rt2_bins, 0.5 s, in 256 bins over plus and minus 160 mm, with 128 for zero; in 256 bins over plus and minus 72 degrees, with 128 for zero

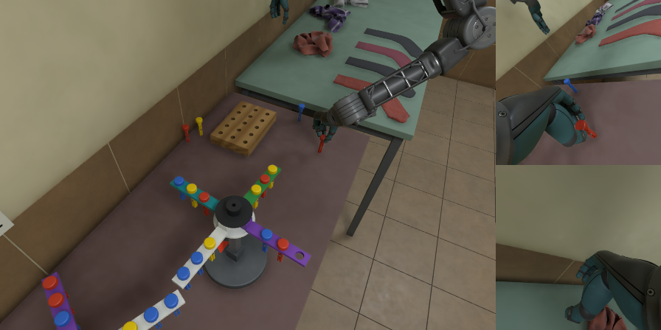R 282 -210 248, 0 0 -100, 57 -82 0, 60, tips 15 9 124, 21 84 125, 4 84 125, -12 85 122. L 127 349 81, 0 0 -100, -34 94 0, 18, tips 15 -30 125, 24 -62 126, 7 -63 125, -10 -40 60. Base. Camera 369 1155 797, 2 -67 -74, -100 -4 2

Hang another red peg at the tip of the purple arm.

0 128 128 128 128 128 128 96 128 128 128 128 128 128 128 128 128 128 128 128 134 161 169 128 128 151 247 128 128 128 128 128 128 128 128 128 128 126 125 128 128 128
